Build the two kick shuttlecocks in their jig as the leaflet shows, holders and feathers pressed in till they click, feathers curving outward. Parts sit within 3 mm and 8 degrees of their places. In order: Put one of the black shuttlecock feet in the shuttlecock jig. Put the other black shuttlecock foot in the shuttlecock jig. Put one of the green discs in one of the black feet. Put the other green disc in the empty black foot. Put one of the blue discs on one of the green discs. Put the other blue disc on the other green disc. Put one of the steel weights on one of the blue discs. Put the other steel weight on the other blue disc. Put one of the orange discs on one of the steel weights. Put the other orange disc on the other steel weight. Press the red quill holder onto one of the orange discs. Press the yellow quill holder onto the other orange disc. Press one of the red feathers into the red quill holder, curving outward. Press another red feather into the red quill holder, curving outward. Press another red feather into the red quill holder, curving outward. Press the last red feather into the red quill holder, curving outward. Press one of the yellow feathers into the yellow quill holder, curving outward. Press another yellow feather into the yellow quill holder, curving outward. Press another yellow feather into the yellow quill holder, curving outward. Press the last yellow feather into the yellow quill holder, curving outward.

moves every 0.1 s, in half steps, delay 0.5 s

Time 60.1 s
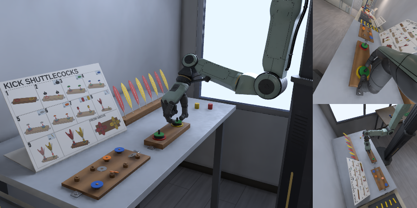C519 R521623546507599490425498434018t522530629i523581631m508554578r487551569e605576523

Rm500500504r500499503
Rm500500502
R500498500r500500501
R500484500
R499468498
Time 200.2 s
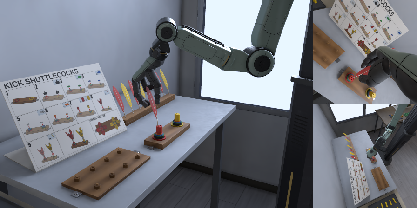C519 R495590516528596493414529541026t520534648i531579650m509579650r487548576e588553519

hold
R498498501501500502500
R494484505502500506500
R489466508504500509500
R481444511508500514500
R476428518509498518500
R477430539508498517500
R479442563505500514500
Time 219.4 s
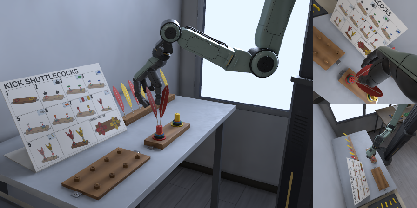C519 R495591517523596487412526539027t519533649i530579650m508580650r487548579e592554520

R480412513506500515500
R479406515508502517500
R481412531506502511500
R484428556502502503500
R488456581498504494500
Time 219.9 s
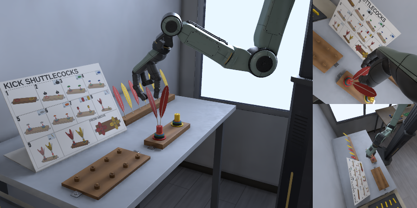C519 R493583519518598489411521539027t519533649i530579650m508580650r487548579e591554520

R493484598495506486500
R482508600494506485500
R461522591494504485500
R443530577496504485500
R426538562497504490500
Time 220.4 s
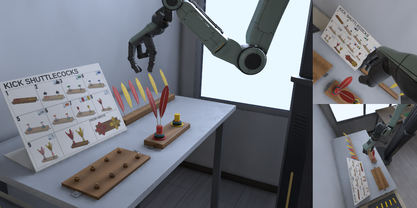C519 R488560532510599492410512542027t519533649i530579650m508580650r487548579e579551523

R420540550498504491500
R423538544500504493500
R427536542499502496500
R431534538498502497500
R436532535498504497500
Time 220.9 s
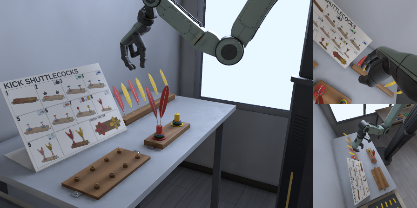C519 R476566555524596486415528544027t519533649i530579650m508580650r487548579e563544533

R446540528500502497500
R461554519502502499500
R485562506500502500500
R508562491
R524562482
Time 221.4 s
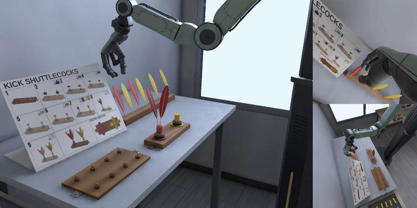C519 R459574565530594482418535545027t519533649i530579650m508580650r487548579e549534540

R532562479
R527554483
R520544487
R514528492
R505512496
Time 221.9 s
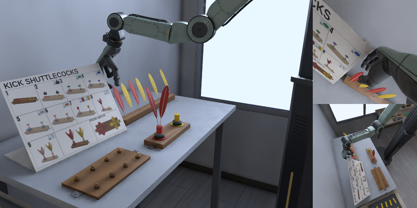C519 R454590568533592481420538546027t519533649i530579650m508580650r487548579e542528543

hold
hold
Rt500503499i500497499m500499500
Rt500506499i500493499m500495500
Rt500505500
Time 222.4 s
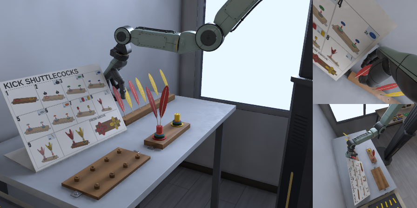C519 R460601565532593481420537546027t519533649i530579650m508580650r487548579e550534539

Rm500495500
Rt500503500i500496500m500495500
Rt500504500m500495500
Rt500504500i500496500m500495500
Rt500504500i500496500m500495500
Rt500504500i500496500m500495500
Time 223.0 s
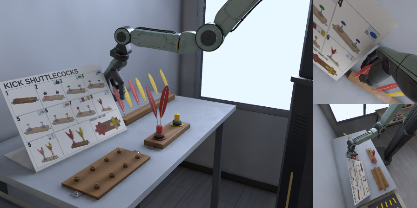C519 R459601564532593481420537546016t520538649i530572649m508574650r487548579e550535539

Rt500504500i500496500m500495500
Rt500504500i500496500m500495500
Rt500504500i500496500m500497500
Rt500502499i500500499m500499499
Rr500500498
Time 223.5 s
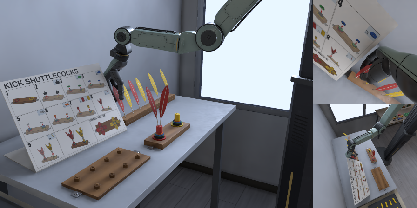C519 R459601564532593481420537546005t520543649i530567650m508567650r487548579e550535539

Ri500501500r500500497
hold
hold
R500480500i499498500r500500499
R500460500
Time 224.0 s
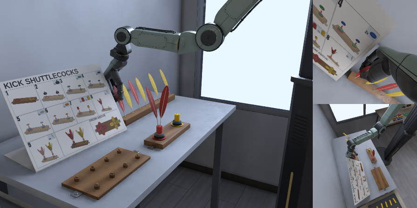C519 R459601564532593481420537546000t520545649i531564650m508563650r487548579e550534539

R505444496
R516438488500498500500
R535442469500492500500
R547452450499484498500
R538472444499474498500
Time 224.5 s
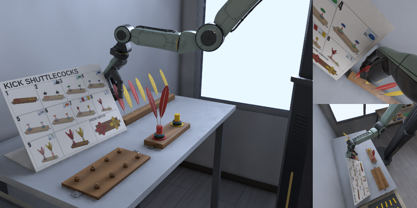C519 R459598565532593481419537546000t520546648i530565650m508564650r487549576e550535539

R521490445499466498500
R510500446499462498500
R505500446497462500500
R508500447497462500500
R511500447497464500500
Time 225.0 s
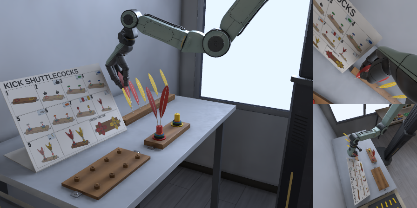C519 R467583557532593484415536539000t520545648i530564650m508563650r487548576e556539536

R511500447497464500500
R509500448498464501500
R508500447498464501500
R509500448498464501500
R510500450498462501500
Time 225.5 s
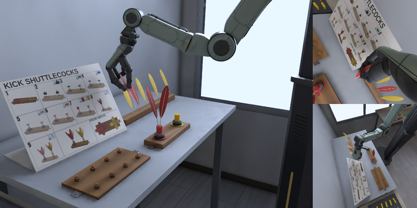C519 R470583542536593496407536507000t520545648i530564650m508563650r487548576e559542531

R513500450497462500500
R517498455497464500500
R520498460498464501500
R524500462498464501500
R528500467497464500500
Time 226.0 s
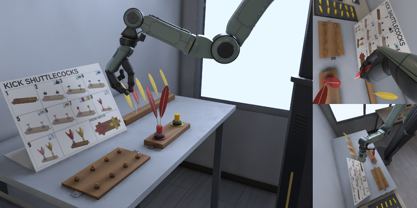C519 R473583528534594508410535474000t520545648i530564650m508563650r487548576e561543527

R533500471497464500500
R535500474498464501500
R540500473498464501500
R546502471497464500500
R549502471499470498500
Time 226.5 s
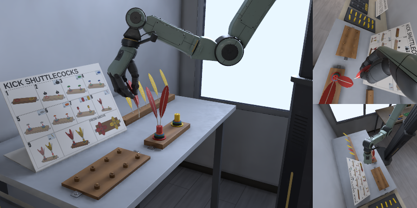C519 R478583517528594519425534443000t520545648i530564650m508563650r487548576e563545523

R552504469499476498500
R545504474500484500500
R536504481500492500500
R519504489499498498500
R505502496
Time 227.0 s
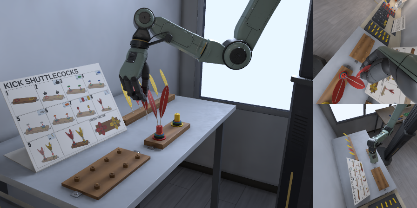C519 R489583509519595526449532420000t520545648i530564650m508563650r487548576e569547521

hold
hold
hold
hold
R506506501
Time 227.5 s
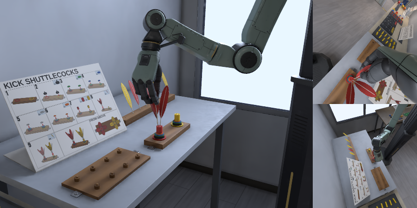C519 R498584504516595527457532415000t520545648i530564650m508563650r487548576e577550519

R511512502
R508510501
R501506502
R498506501
R498508501
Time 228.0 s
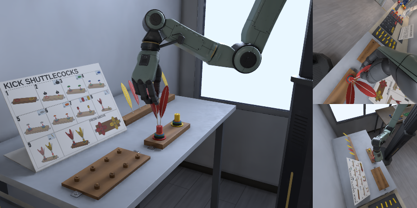C519 R498584504517595527457532415000t520545648i530564650m508563650r487548576e577550519

R500512500
R500514500
hold
R500502500
hold
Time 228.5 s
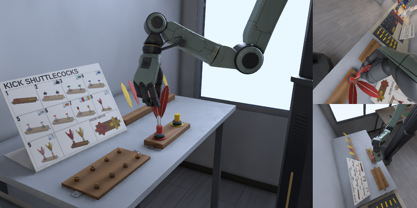C519 R499587504517595527457532415000t520545648i530564650m508563650r487548576e579551520

hold
R500500503499502498500t501509498i500496498m499496499
R496500505495504496500t502519493i498491495m499492496r500501498
R495498506495504496500t503529487i497486493m499487493r500500497
R495498506495504496500t503529488i497486494m499487493r500500497
Rr500501497
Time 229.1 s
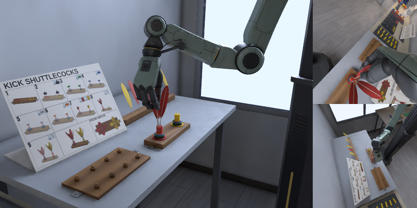C519 R499589504517595527457532415000t520545648i530564650m508563650r487548576e580551520

Rm497487493r500501497
Rt503527488r500501497
Ri497485493r500501497
R500500500
hold
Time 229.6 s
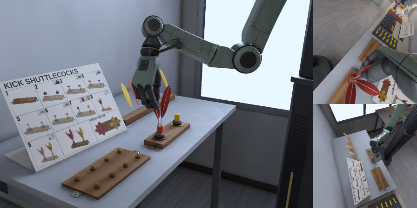C519 R498589506520595523455530416000t520548648i530564649m509563649r487549573e578551520

hold
R504500499500496503500
R507502500501494504500
R508510501501496504500r500501499
R506516505
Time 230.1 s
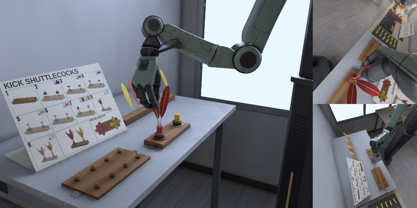C519 R498589505520595523455530416000t520548648i531563649m506563650r487551568e578551521

R505520506
R506528508
R504526509t504528487i497487495m500486493
hold
hold
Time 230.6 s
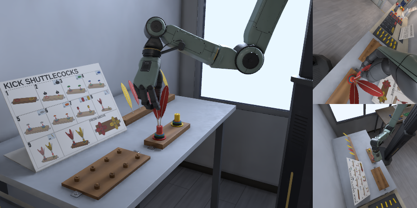C519 R499590506516596524457528414000t519548648i531563649m506563649r487552567e580551521

R506524508
hold
hold
R505516506
R504508505
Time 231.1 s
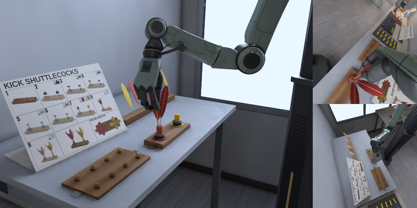C519 R499591506516596523457528414000t519549648i531563649m505562649r487552567e580551521

R502504503
R500498500
R500496497
R500494497
hold
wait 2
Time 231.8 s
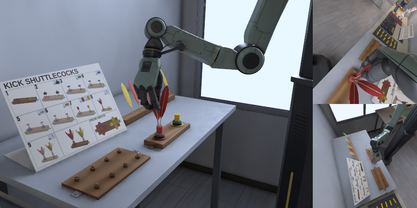C519 R499590506517596524457528414000t519549648i531563650m504562649r487552567e580552521

R497502500502508499500
R494502502503516500500
R494502505501524502500
R493502508500532500500
R492502509500534500500
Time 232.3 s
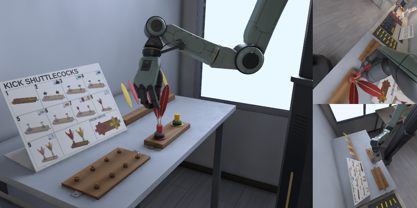C519 R499589505517596524457529414000t519548648i531564650m504562649r487552567e580551521

R492500509500534500500
R492500509500532500500
R492500509500532500500
R494500509502534499500
R494498509501534502500
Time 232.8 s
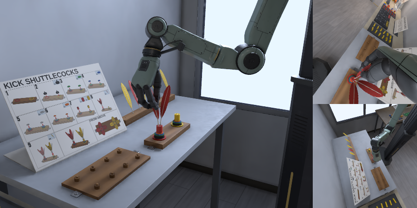C519 R498590506521595521443530424000t519548648i531564650m504562650r487552567e581552521

R494498512501532502500
R497500512502532499500
R496502511500534500500
R497500510501534502500
R498500511502532499500
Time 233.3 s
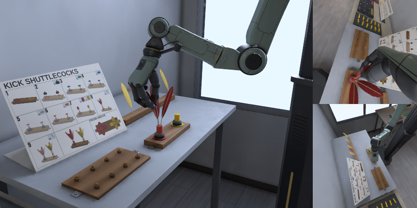C519 R496590508528595513421530446000t519548648i531564650m504562650r487552567e583552521

R498500511502532499500
R498500511501534502500
R500500510501532502500
R501500512500532500500
R501500512502534499500
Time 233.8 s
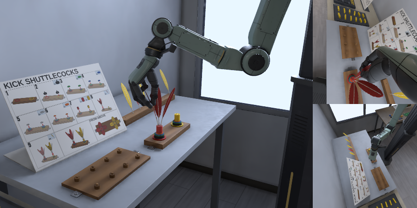C519 R494590511530595504408530474000t519548648i531563650m504562650r487552567e586553521

R501500512502534499500
R503500510500532500500
R504500512500532500500
R506500511502532499500
R504500509502526499500
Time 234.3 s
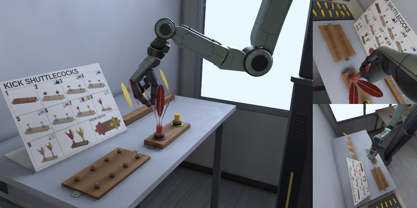C519 R494590514530595494405530505000t519548648i531563650m504562650r487552567e588553521

R502500506502518499500
R502502503502510499500
hold
R500502500500500500500
hold
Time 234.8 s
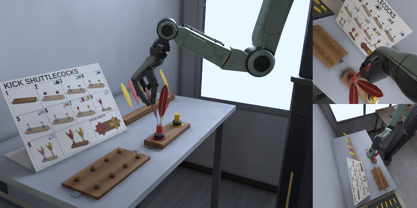C519 R495590516527595485411530535000t519548648i531563650m504562650r487552567e589554520

hold
hold
Rt502515495i498493497m502493496
Rt499500500i500499500m500499500
Rt500499500i500501500m499500500
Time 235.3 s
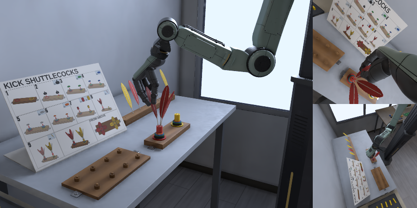C519 R495590517525595483415530543000t519548648i531563650m504562650r487552567e590554520

Rm499501500
Rt500500499i500501499
Ri500501500m500501500
Rt500496500i500506500m499505500r500500501
Rt500491500i500510500m501510499r500498506
Rt500488501i500512500m502513500r500497508
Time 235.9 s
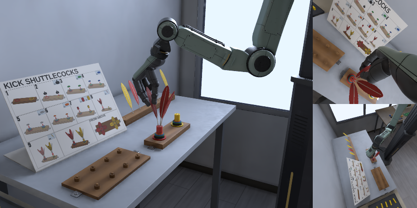C519 R495590517525595483415530543000t519546648i531565650m504563650r487552567e590554520

Rm502510500r500497508
Rm503506500r500499506
Rr500500504
hold
Rr500500501
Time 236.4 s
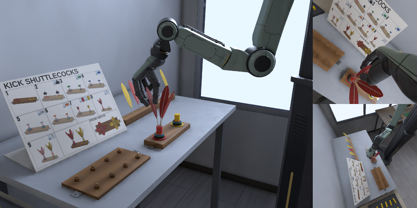C519 R495590517526595483415530543018t519537648i531575650m505574649r487549573e590554520

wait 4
R498490501500500503500
R495472504501500504500
R490452507503500508500
R483430510507502512500
R478414514508502514500
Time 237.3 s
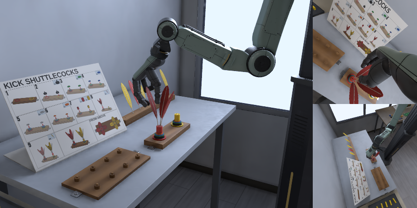C519 R495590517526595483415530543028t519533649i531579650m508580650r487548579e590554520

R476406515509500516500
R474414529508500511500
R469430553505500506500
R467456577501502502500
R466482592499502496500
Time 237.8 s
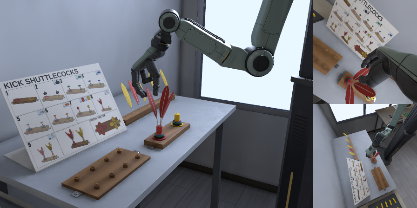C519 R493580519519597486413523544028t519533649i531579650m508580650r487548579e588553520

R467498599497500492500
R468502601497502492500
R469504600498502491500
R468508598498502491500
R468516598497502492500
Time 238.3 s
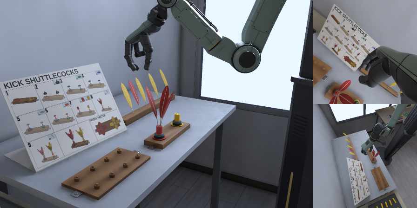C519 R483559533510599491412513546028t519533649i531579650m508580650r487548579e573549524

R470526597497502492500
R470538594498502491500
R471546589498502491500
R474550582497504492500
R474552576497504492500
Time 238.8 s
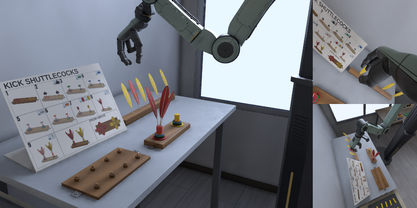C519 R475560558518597487414522546028t519533649i531579650m508580650r487548579e563543535

R480556564500502493500
R493562545500500497500
R508566521502500499500
R520564500
R528562484
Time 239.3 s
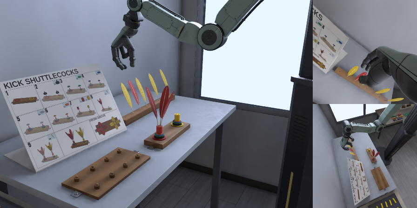C519 R468571584528594482418533547028t519533649i531579650m508580650r487548579e552534548

R532562479
R526556481
R520544487
R516530491
R508516494
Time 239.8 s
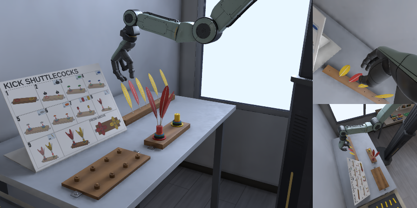C519 R468587594533593481420538547028t519533649i531579650m508580650r487548579e550530553

hold
hold
Rt500501500i500499500
Rt500505500i500496500m500496500
Ri500496500
